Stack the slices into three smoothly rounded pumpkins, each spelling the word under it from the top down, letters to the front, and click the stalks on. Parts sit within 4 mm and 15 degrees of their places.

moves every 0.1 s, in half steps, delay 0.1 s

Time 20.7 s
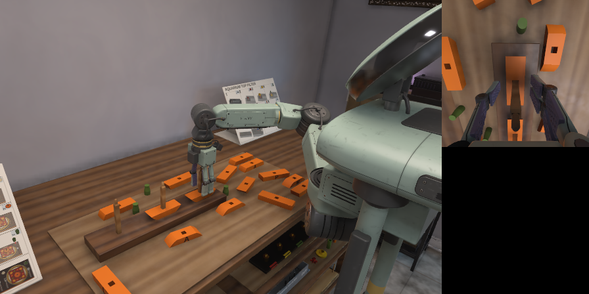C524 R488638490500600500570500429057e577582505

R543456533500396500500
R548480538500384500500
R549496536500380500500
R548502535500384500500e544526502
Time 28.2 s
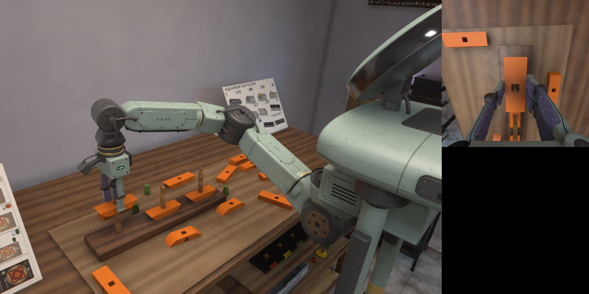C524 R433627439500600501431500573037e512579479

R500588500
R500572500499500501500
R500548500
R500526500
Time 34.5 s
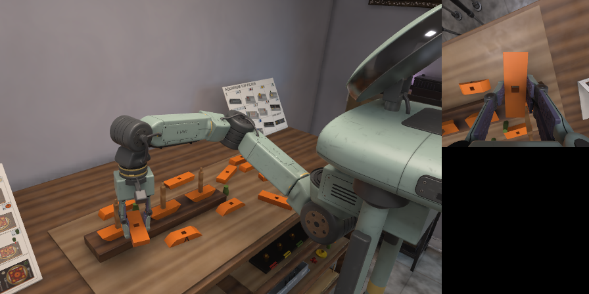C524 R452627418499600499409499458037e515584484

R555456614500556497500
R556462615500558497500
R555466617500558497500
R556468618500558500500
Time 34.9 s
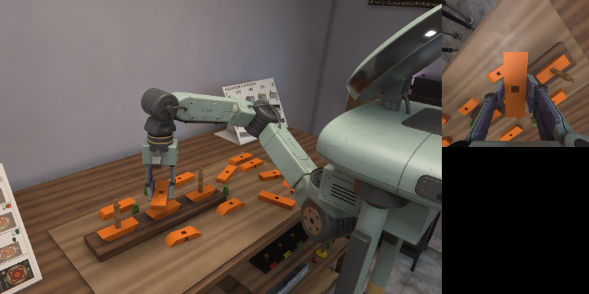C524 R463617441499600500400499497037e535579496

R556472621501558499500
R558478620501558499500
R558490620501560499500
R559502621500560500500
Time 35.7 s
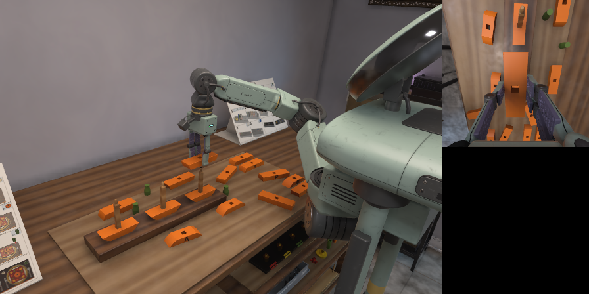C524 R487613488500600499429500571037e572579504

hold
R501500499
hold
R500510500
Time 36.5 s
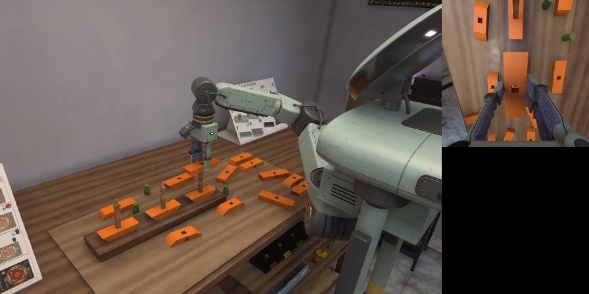C524 R488621490500600500431500573037e574583506

R500582500
R500586500
R500570500
R500542500
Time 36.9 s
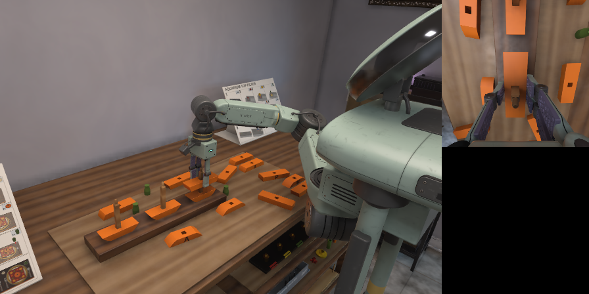C524 R488634490500600500431500573037e575590508

hold
R500504500
hold
hold
R500500500500500500514
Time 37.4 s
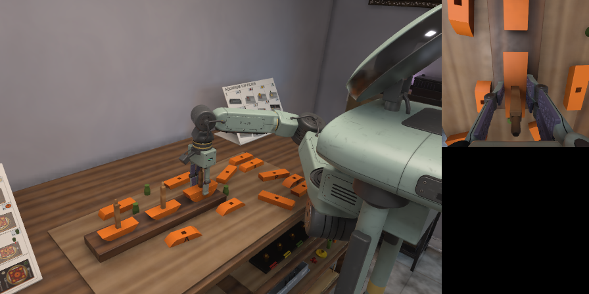C524 R488641490500600500431500572037e575592509

hold
hold
hold
hold
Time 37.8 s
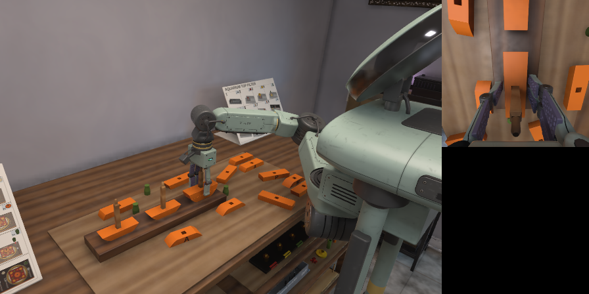C524 R488641490500600500431500572051e575592509

hold
R500482500
R500452500
R527442510500526500500
R575460525500570500500
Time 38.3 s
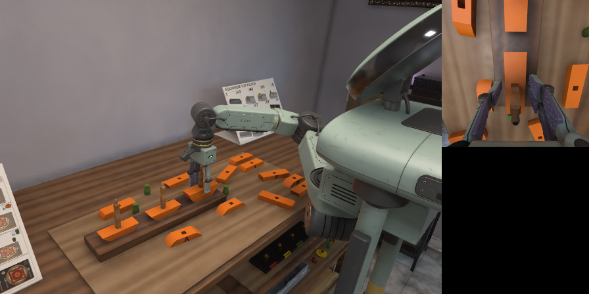C524 R488637490500600500431500573051e575590508

R615484539500604500500
R629498542500616500500
R631504543499618499500
R625508543499616499500
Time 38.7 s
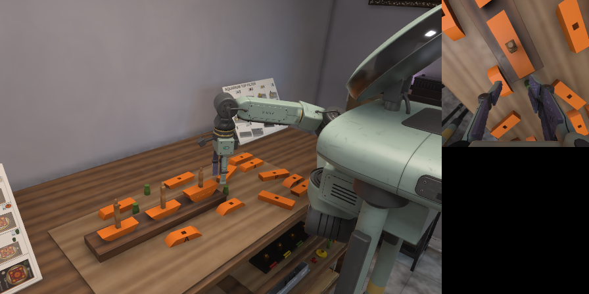C524 R508632497499600501487499599051e597584503

R628510543499618499500e621506441
R627510542499616499500e611514437
R627512542499616499500e603502422
R628514543500618497500e592486411
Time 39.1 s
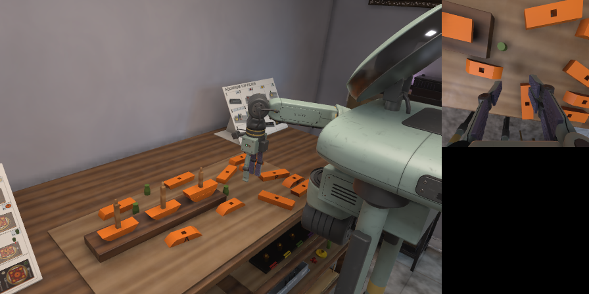C524 R530633504499600500556500583051e622584490

R625516540500616497500e583510422
R628518543501618499500e575522425
R628522543500618500500e563512422
R625524543499616499500e549494422
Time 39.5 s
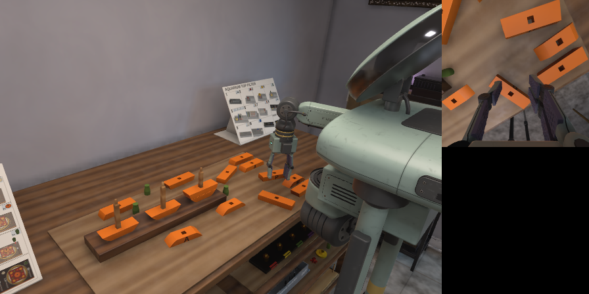C524 R556636512500600500599500514051e640585472

R613528539499604499500e536492434
R587532530501580499500
R552526516501548499500
R520512506500520497500
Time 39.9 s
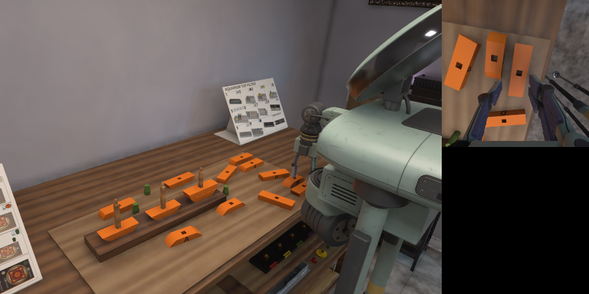C524 R583642521499600500578501437051e649585459

hold
R499500501
hold
R500510500
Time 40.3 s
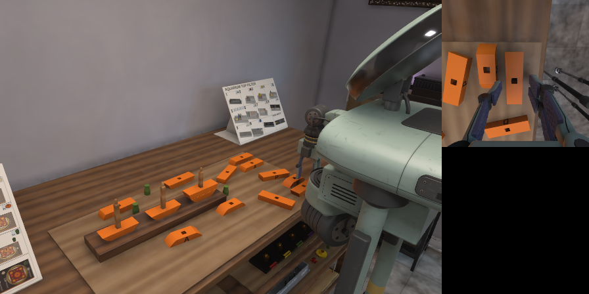C524 R585644522500600500571500430051e649584458

R500530500
R499544501
R499546501
R500534500
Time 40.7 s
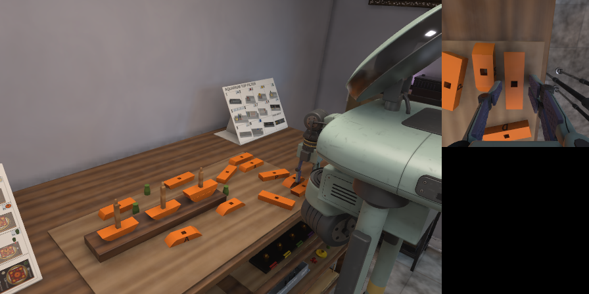C524 R585649522500600500572500430051e649586458

hold
hold
R500500500
hold
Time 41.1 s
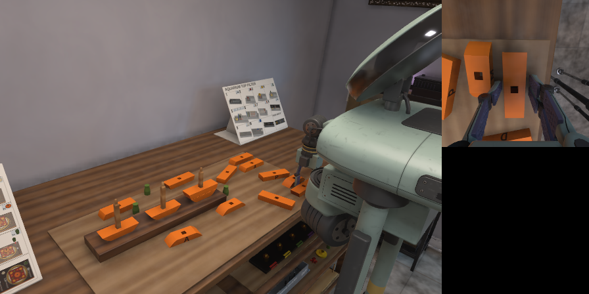C524 R585654522500600500572500430051e650588459

hold
R500500500500500500477
hold
hold
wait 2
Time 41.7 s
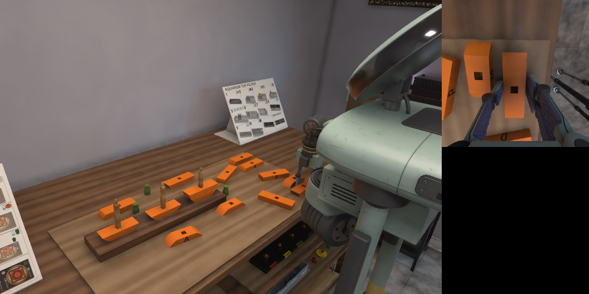C524 R585654522500600500572500430039e650588459

hold
hold
hold
R500494500
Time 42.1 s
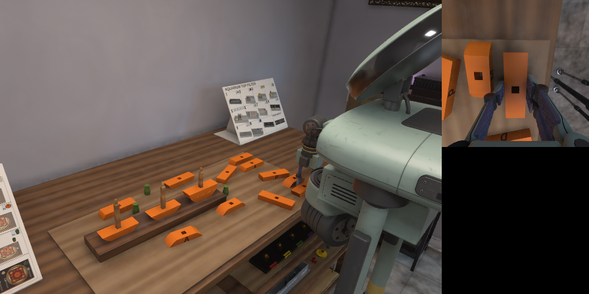C524 R585654522500600500572500430037e650588459

R499468499
R493440496500494500500
R463422482500474500500
R430418468500450500500
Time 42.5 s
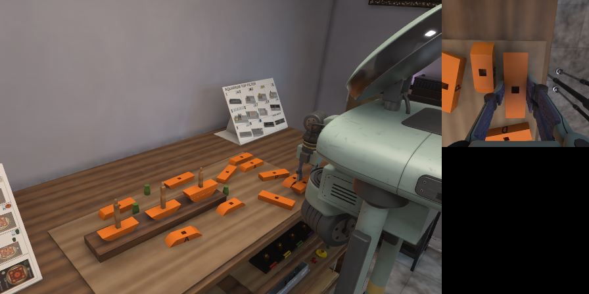C524 R585648521500600500573500431037e649586458

R402426456500430500500
R390440450500422500500
R385450447499418501500
R383458446499416501500
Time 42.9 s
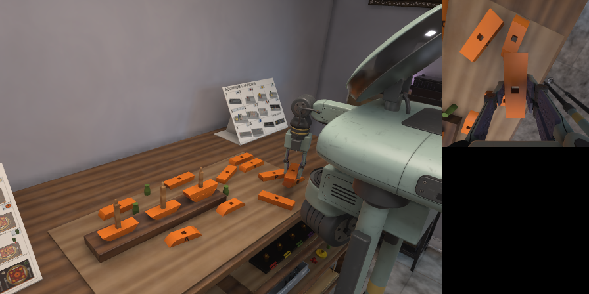C524 R570634515501600500592500461037e643580465

R381462443499414501500
R381464443499416501500e419504586
R381466443499416501500e407514593
R383470446499416501500e394510586
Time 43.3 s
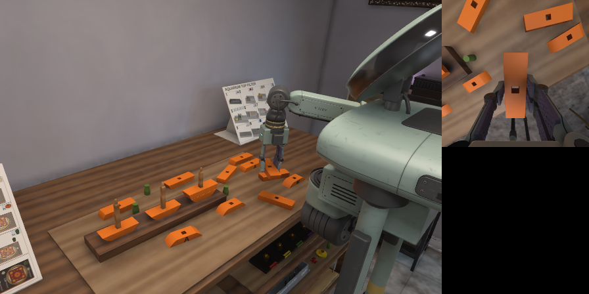C524 R543624502500600500596500527037e629579481

R382474444500414500500
R379474444500414500500
R378476443499414501500
R382478444500416503500
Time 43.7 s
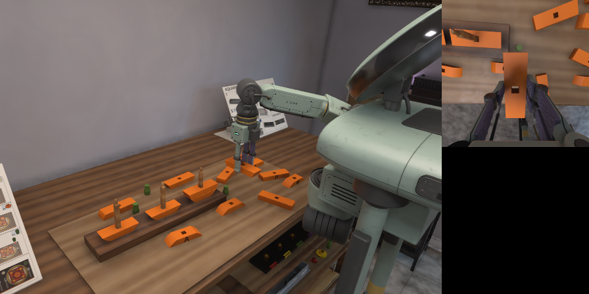C524 R521619492501600500568500573037e605579497

R381480443500414503500
R379482444501414501500
R379486444499414501500
R379490444500414503500
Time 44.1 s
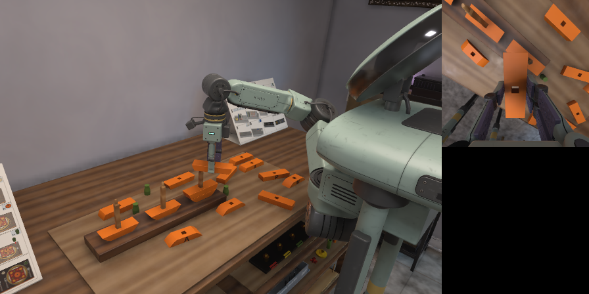C524 R493614479501600500506500600037e576578504

R379496444500414503500
R381502446501416501500
R409514458501436501500
R435522471500454503500
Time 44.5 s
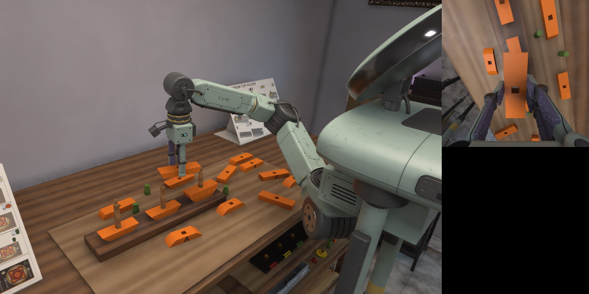C524 R472613469501600500454501589037e547580501

R469518488500476503500
R489508497
hold
hold
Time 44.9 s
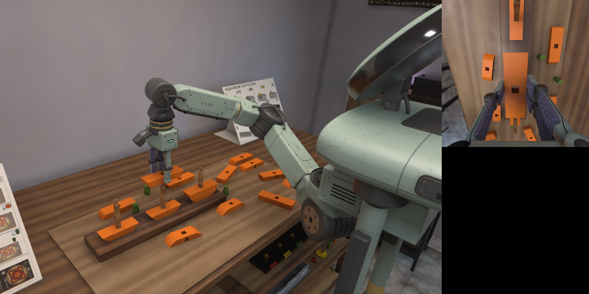C524 R460616464500600500431500572037e539583499

hold
R500518503
R499534501
R500546500
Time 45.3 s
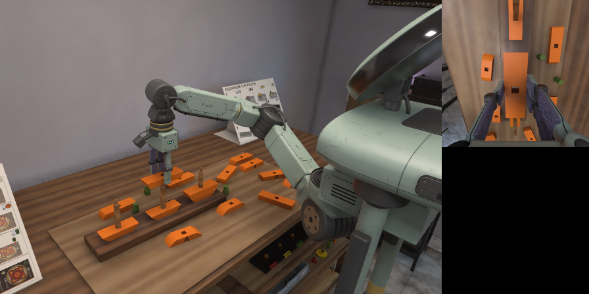C524 R460618464500600500431500573037e539584499

R500552500
R500570500
R500588500
R500578500
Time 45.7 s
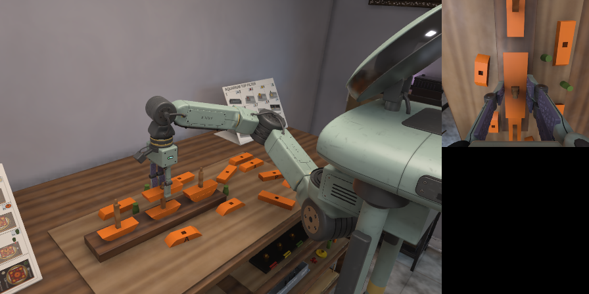C524 R460631464500600500431500573037e539589502

R500558500
R500530500
hold
hold
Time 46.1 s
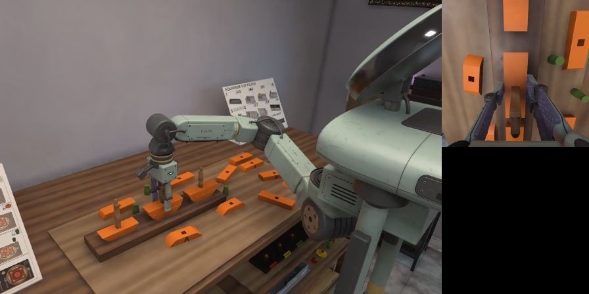C524 R460641464500600500431500573037e540595504

hold
R500500500500500500521
hold
hold
hold
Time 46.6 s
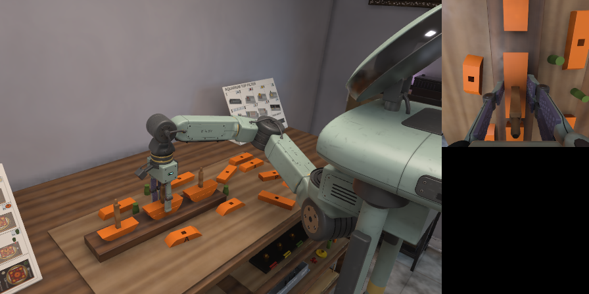C524 R460641464500600500431500573044e540595504

hold
hold
R500482500
R500448500
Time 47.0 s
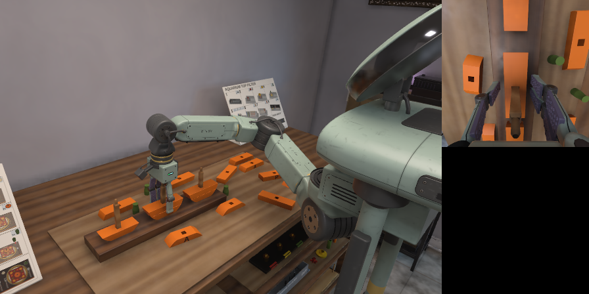C524 R460641464500600500431500573058e540595504

R501412510
R502386528e503456486
R505394562
R507428599499498499500
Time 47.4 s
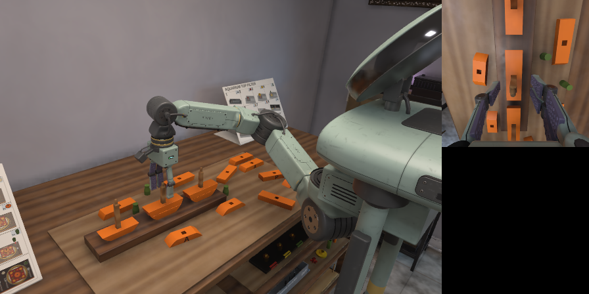C524 R460629466500600500431500573058e540588502

R509476625499496499500e541480508
R512516636e546492513
R513542637503498500500
R509562630501498501500
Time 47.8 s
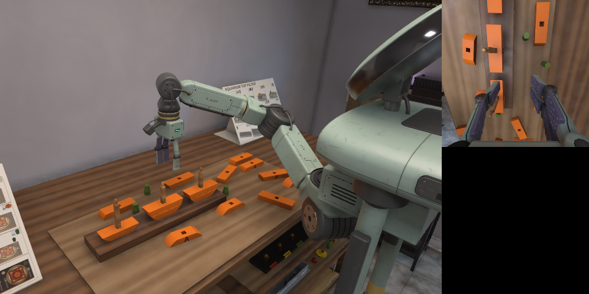C524 R462618490500600499430501571058e547584503

R508578623
R510590616501498501500
R508590595503498500500
R505580565503498500500
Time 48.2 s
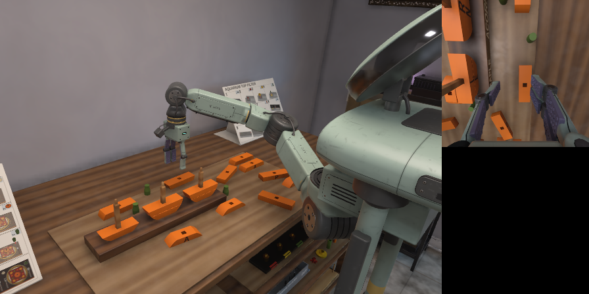C524 R465632515500600499429501570058e552593507

R502558534
R500528511
R499508501
hold
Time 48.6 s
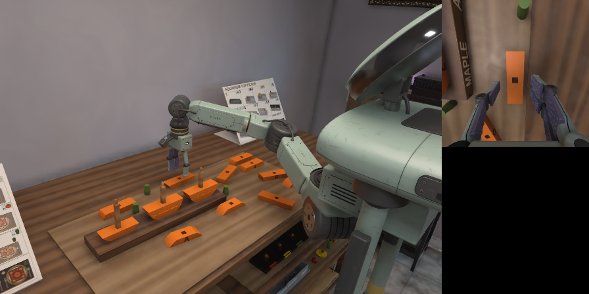C524 R466644524500600500428500570058e553599509

hold
R500500500
R500502500
R501520499
